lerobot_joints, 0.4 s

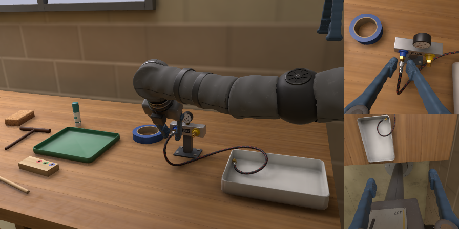R joints 118 33 -74 118 -101 131 -137, 327 -94 375, 0 0 -100, 5 -100 0, 124. L joints 78 3 -65 28 -112 91 -103, 727 -12 89, 3 -57 -82, -100 6 -7, 22. Camera 446 814 485, 30 -88 -36, -95 -31 -3
{"right_j1.pos": 117.9, "right_j2.pos": 32.6, "right_j3.pos": -73.8, "right_j4.pos": 118.2, "right_j5.pos": -101.1, "right_j6.pos": 131.1, "right_j7.pos": -136.9, "right_grip.pos": 100, "left_j1.pos": 78.2, "left_j2.pos": 2.9, "left_j3.pos": -64.9, "left_j4.pos": 28.0, "left_j5.pos": -111.6, "left_j6.pos": 91.3, "left_j7.pos": -103.2, "left_grip.pos": 18}

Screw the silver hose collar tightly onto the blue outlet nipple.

{"right_j1.pos": 117.8, "right_j2.pos": 32.7, "right_j3.pos": -73.8, "right_j4.pos": 118.3, "right_j5.pos": -101.1, "right_j6.pos": 131.1, "right_j7.pos": -136.8, "right_grip.pos": 100, "left_j1.pos": 77.8, "left_j2.pos": 3.6, "left_j3.pos": -64.9, "left_j4.pos": 29.7, "left_j5.pos": -111.9, "left_j6.pos": 90.7, "left_j7.pos": -102.2, "left_grip.pos": 0}
